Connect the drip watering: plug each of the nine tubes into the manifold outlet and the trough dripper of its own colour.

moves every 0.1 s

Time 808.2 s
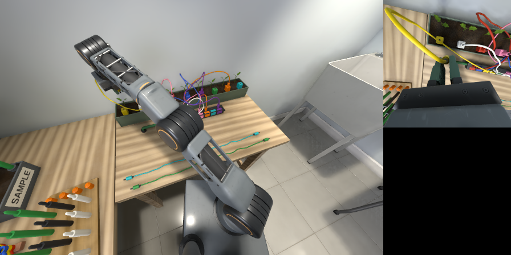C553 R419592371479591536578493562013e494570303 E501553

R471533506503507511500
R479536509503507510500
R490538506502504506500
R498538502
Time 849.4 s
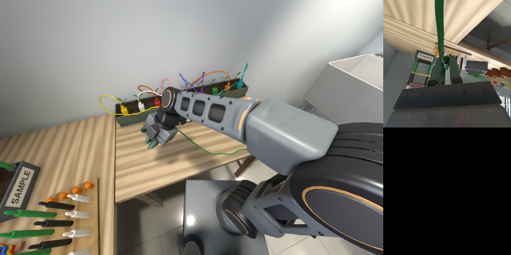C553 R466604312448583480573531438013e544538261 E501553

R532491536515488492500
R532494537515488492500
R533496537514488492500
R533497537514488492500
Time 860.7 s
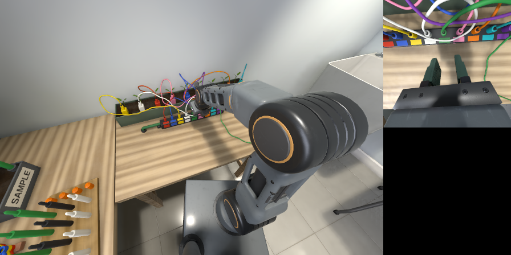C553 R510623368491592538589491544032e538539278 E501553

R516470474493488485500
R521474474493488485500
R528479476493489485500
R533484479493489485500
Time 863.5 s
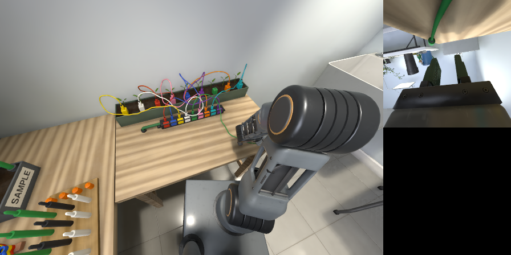C553 R598639341582550528468501595032e548541285 E501553

hold
hold
hold
R498479500
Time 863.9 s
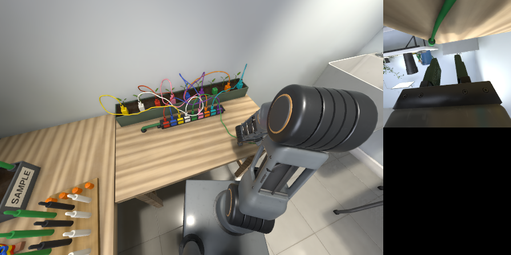C553 R598639341582550528468501595032e548541285 E501553

R497461499
R497467499501500501500
hold
R501499501500500500500
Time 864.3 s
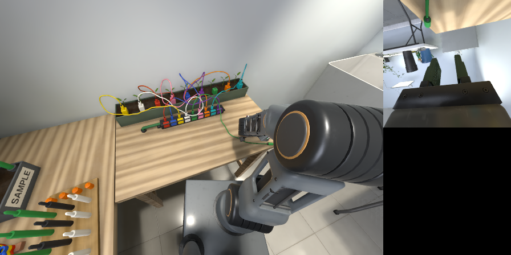C553 R597628341581551528467500595032e545538273 E501553

hold
R501501499
R503506495500505500500
R505511491500510500500
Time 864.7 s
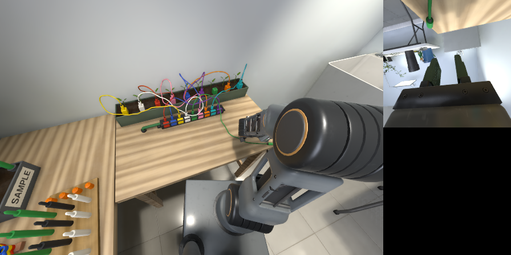C553 R598630340583550525472500596032e545539275 E501553

R507517489500514499500
R507521489500517499500
R505521492500516500500
R502517495500513500500
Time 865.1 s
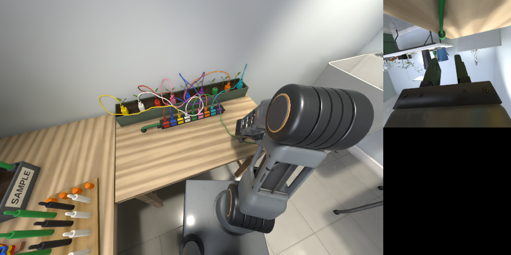C553 R600638336587550506493500600032e548541286 E501553

R501510497500508500500
hold
R500500500
hold
R501501501500500500491
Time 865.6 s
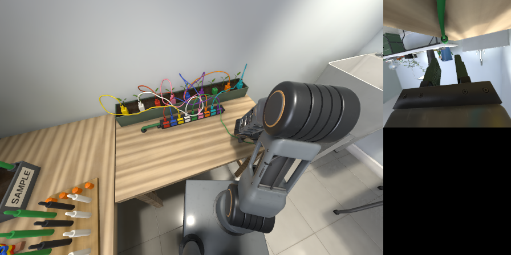C553 R601639336587550502498500600032e548543290 E501553

R505504501500501500500
R510508501500502500500
R512512501500502500500
R510514501500502500500
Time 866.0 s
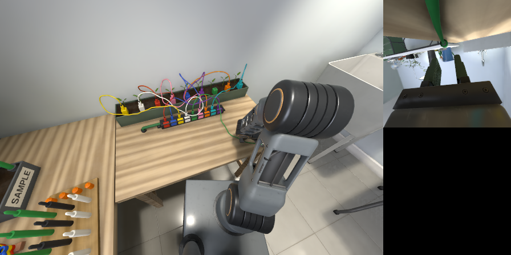C553 R604642336587550500500500600026e551545294 E501553

R507515500500502501500
R504515501500502501500
R502513501
R501510500
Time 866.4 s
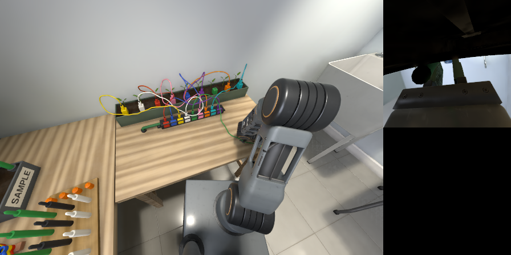C553 R606648337586550498503500600023e553548300 E501553

R500505499
hold
R500501500500500500477
hold
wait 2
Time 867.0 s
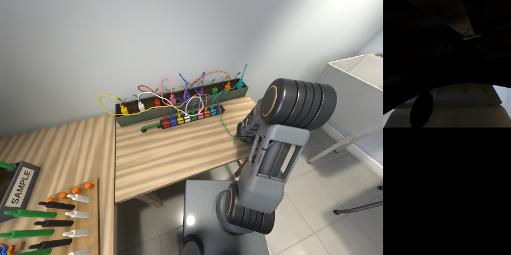C553 R606649336587550497503500600023e553549301 E501553

hold
R500501501500500500500
hold
hold
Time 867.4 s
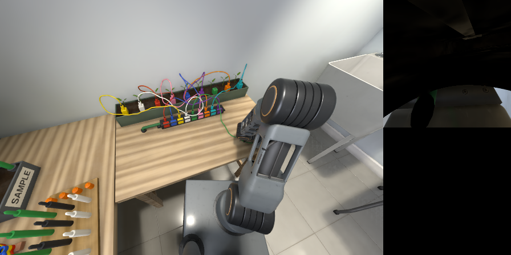C553 R606649336587550497503500600013e553549302 E501553

R500501500
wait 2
R497491501
R494479503500500501500
R492467505502502503500
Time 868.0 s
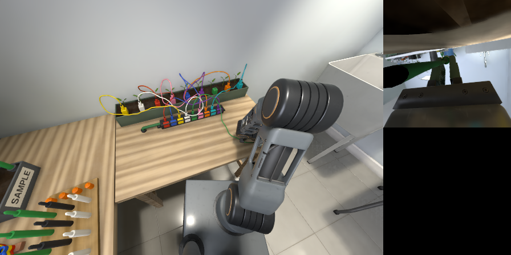C553 R604644337586551497503500600013e552547298 E501553

R490459507505505506500
R488453508507507508500
R486450510509509510500
R485449513510510512500
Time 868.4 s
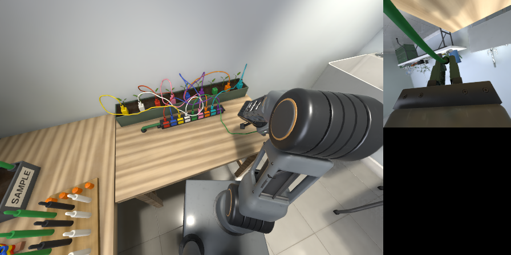C553 R599624341579561494515490598013e547540282 E501553

R484449515510510512500
R483451516510509512500
R482453518510509512500
R481455520510510511500
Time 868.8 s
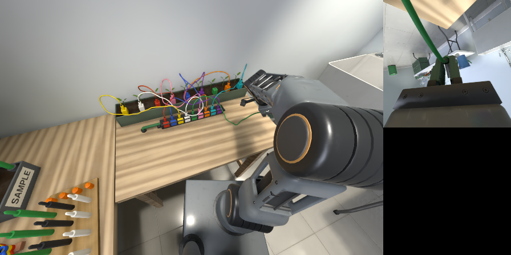C553 R593606347568573494529481594013e545538272 E501553

R479458523509510511500
R477460526510510512500
R476464529510509512500
R475469532510509511500
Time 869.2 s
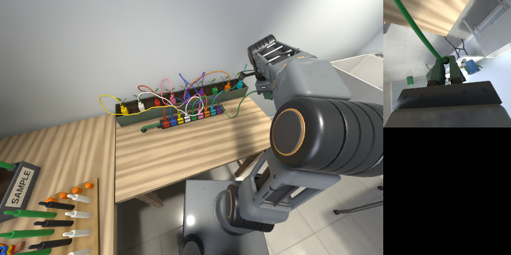C553 R582588359552585498547474584013e545539276 E501553

R474473534510509511500
R473478536510510512500
R472482538510510512500
R472488540510509512500
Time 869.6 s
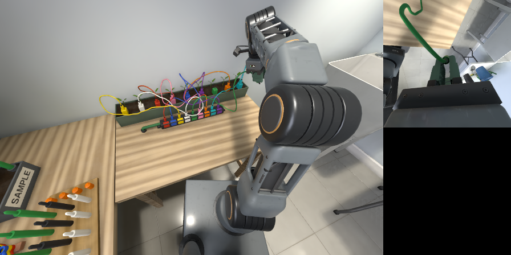C553 R571579375538593504563472572013e545542287 E501553

R472492541510509512500
R472496542510509512500
R472499542510510511500
R472501541511510511500
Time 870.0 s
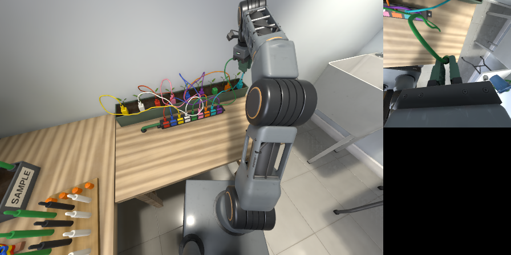C553 R559577392523596513577474559013e545548302 E501553

R472503541511509512500
R472504541511509512500
R472507541510510512500
R472510540510510512500
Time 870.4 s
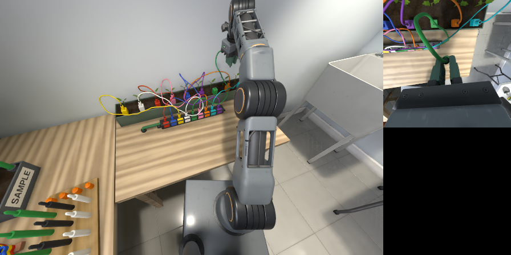C553 R547579409509597524588480544013e543558315 E501553

R474516538511509511500
R478526529511509511500
R485536518511509512500
R494544505510509512500
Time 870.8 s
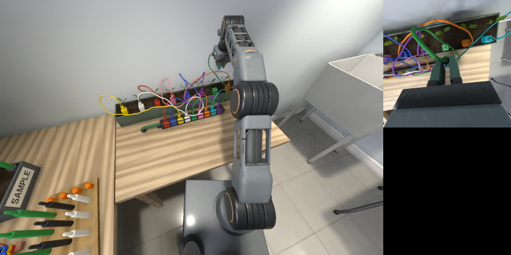C553 R539591419498592538595490529013e542561318 E501553

R501549496510510511500
R504547492509509509500
R503542493507506507500
R502535496503503505500
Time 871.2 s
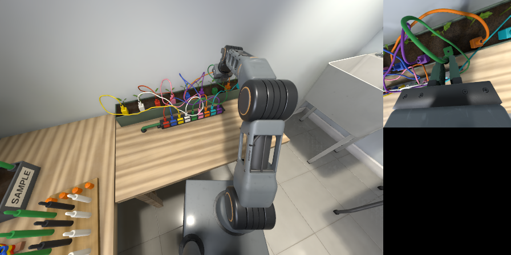C553 R540610417491587549598499519013e543553309 E501553

R501526498501501502500
R501516499
hold
hold
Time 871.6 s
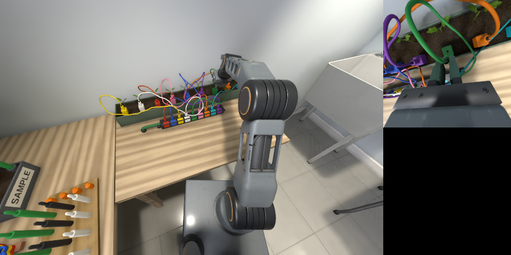C553 R540615417491587549598500518013e544553310 E501553

hold
hold
R499508506
R499516510499500499500
R499517510
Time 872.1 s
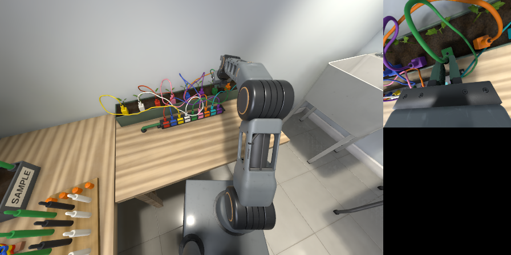C553 R540619419491587549598500518013e543555312 E501553

R499511505
R499507502
R500506502
R500506501
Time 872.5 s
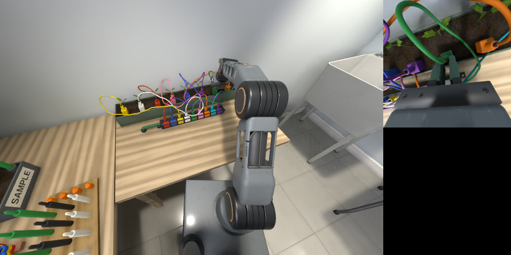C553 R539622420492587548598499518013e543557314 E501553

R500507500
hold
hold
hold
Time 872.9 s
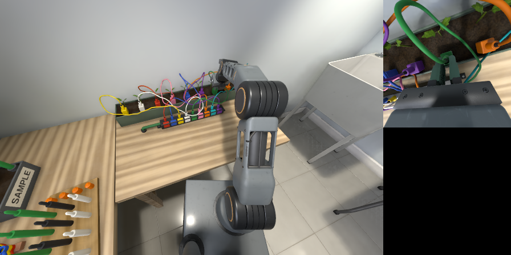C553 R539623421491587549598499518013e543557315 E501553

R501510499497500499500
R501515498496500499500
R501519499496500499500
R501521498
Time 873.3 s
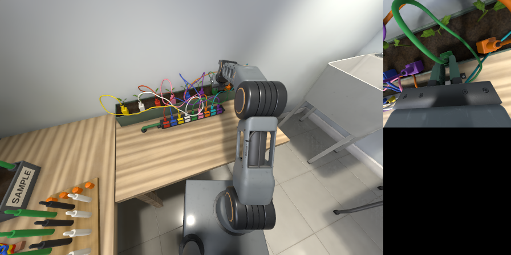C552 R539624421492587549598499518013e543558315 E501553

R501526498494500499500
R501529498492500499500
R501530498
R501526498
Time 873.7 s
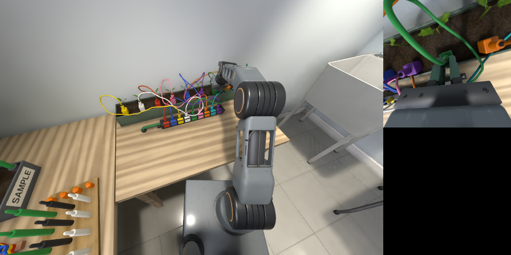C552 R539626421492587548598500518014e543558317 E501553

R501526498
R501523499
R501516499495500499500
R501508499498500499500
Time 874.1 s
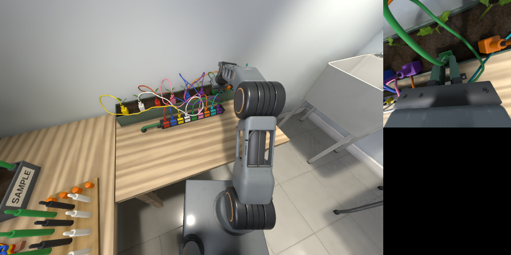C553 R539626421491588548598500518013e543558316 E501553

R501501500499500499500
R501495500500500500500
R501494500501500500500
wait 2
R501494500502500500519
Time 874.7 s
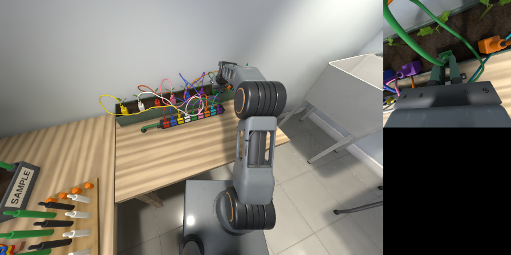C553 R539626420491588547598500518013e543558315 E501553

hold
hold
hold
hold
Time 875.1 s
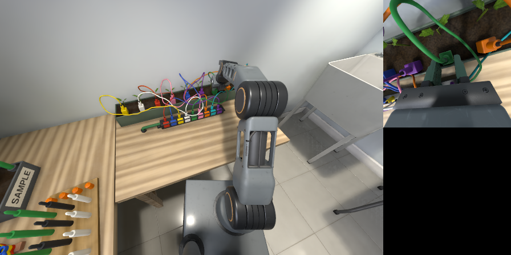C553 R540625420491587549598500518032e543557315 E501553

hold
R500499499
R500490499
R500478497
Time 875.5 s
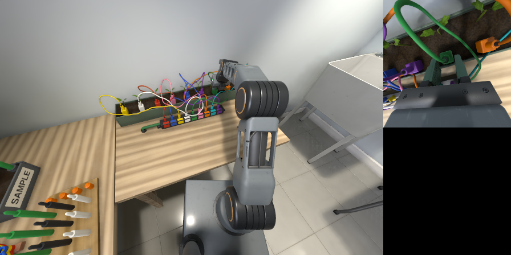C553 R540622420491587549598500518032e543557314 E501553

R501466491
R502459485500499500500
R504457475
R504460467500499500500
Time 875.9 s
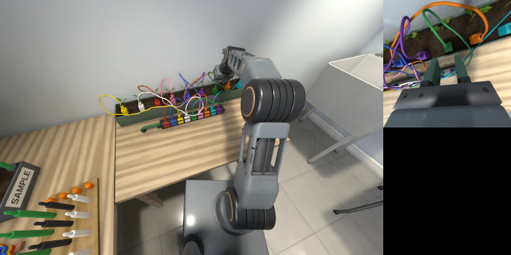C553 R541605412491587549598500519032e544551306 E501553

R499467459500498500500
R490477456
R474494463
R461510477499499500500
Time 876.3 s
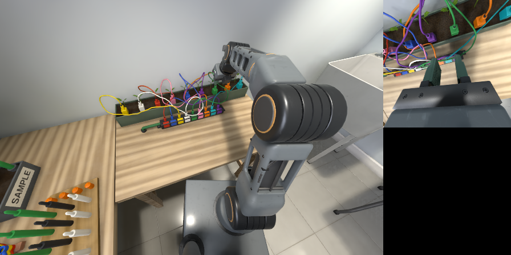C553 R534598397490587549598499521032e542542290 E501553

R459525498499498500500
R465531517500498500500
R475532527
R482528530500499500500
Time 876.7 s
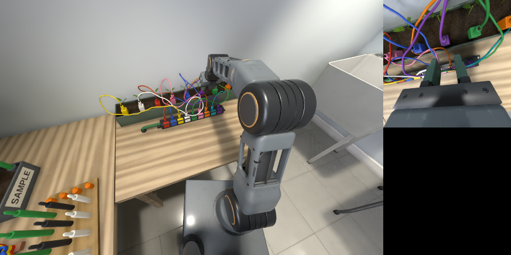C553 R521610403489587548597499523032e538545296 E501553

R489521526500499501500
R493516522
R497509512501499500500
hold
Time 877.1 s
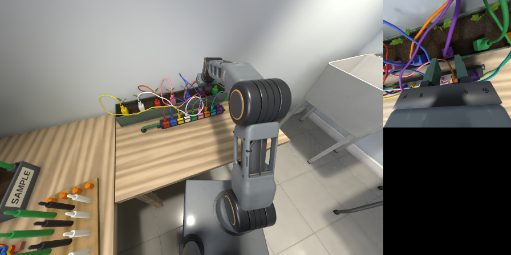C553 R518616410488587548597499524032e537551305 E501553

hold
hold
R500500500500500500490
hold
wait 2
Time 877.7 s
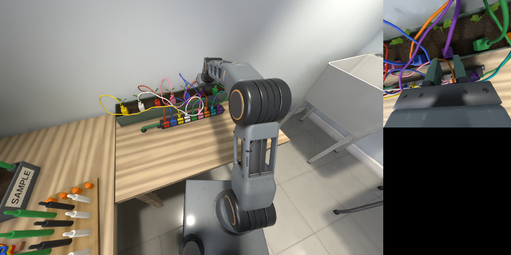C553 R518616410488587549597499524023e537551305 E501553

hold
hold
R500501502
R498507510500501501500
R496513519
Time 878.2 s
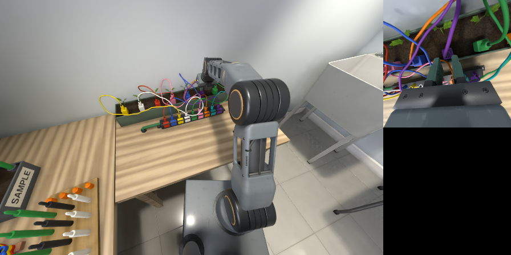C553 R518616411488587549597499524022e536552307 E501553

R495509521
R496498516
R498494508
hold
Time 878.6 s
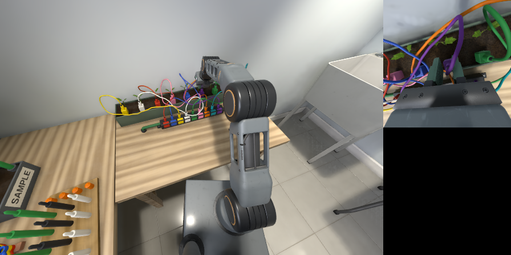C553 R516618419488587549597500523022e535556313 E501553

hold
R500499500500500500478
hold
hold
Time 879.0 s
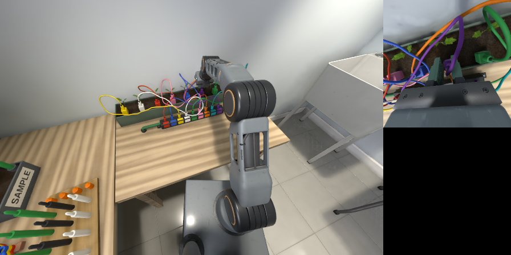C553 R516618419488587548597500523014e535556313 E501553

hold
hold
hold
R500501500
R500505500
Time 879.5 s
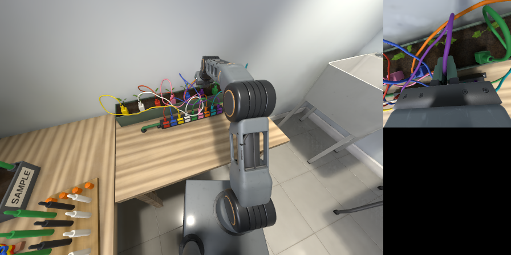C553 R516618419488587549597500523006e535556313 E501553

R500510500499500500500
R500516500498500500500
R500521500497500500500
R500526500496500499500
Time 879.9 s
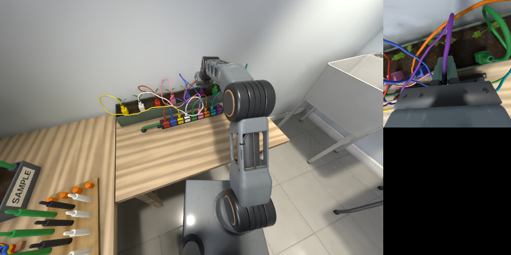C552 R516619419488586549597500523006e535557314 E501553

R500530501
R500530501
hold
R500524500497500500500
